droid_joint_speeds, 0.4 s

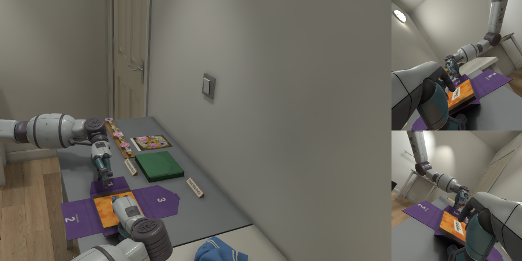R joints 50 33 -25 88 108 -74 -75, 670 -104 36, 0 58 -82, 0 82 58, 40, tips 22 17 145, 22 100 146, 8 54 93. L joints 53 37 -32 87 114 -70 -78, 673 117 36, 0 -57 -82, 0 82 -57, 39, tips 22 -17 145, 22 -99 146, 8 -54 93. Torso joints 464. Base. Camera 462 -886 713, 45 80 -40, 89 -45 9

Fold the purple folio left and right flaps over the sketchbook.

[0.01, -0.05, -0.04, 0.01, -0.05, 0.04, 0.03, 0.66, 0.000, 0.000, 0.000, 0.000, 0.000, 0.000, 0.000, 0.000, 0.000, 0.01, -0.05, -0.03, 0.01, -0.05, 0.04, 0.04, 0.68, 0.000, 0.000, 0.000, 0.000, 0.000, 0.000, 0.000, 0.000, 0.000, 0.000, 0.000, 0.000, 0.000]
